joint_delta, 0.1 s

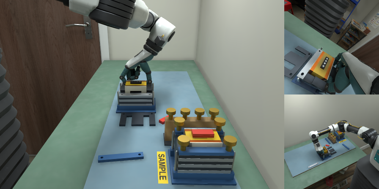R joints -8 72 79 107 -92 -102, 257 -538 73, -12 -4 -99, -2 100 -4, 24, tips 17 20 107, 17 74 108, 6 45 68, -10 42 59, -22 40 54. Torso joints 385. Base. Camera -531 -590 398, 91 4 -41, 4 -100 -1

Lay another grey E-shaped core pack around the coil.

R591443457440430506501t500500500i500500500m500499505r500498505l501499503 B500500500
